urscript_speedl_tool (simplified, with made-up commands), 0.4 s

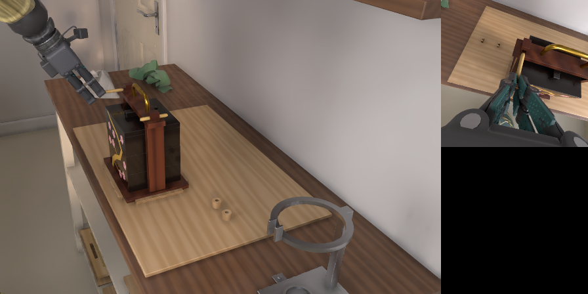R -298 438 1035, 47 85 24, 46 0 -89, 7. Base. Camera 1517, 2 49 87, 100 -4 0

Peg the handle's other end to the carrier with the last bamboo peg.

speedl(in_tool([0.021, -0.001, 0.013, 0.00, 0.00, 0.00]), a=5)
rq_move(254)
set_base([0.000, 0.000, 0.000])
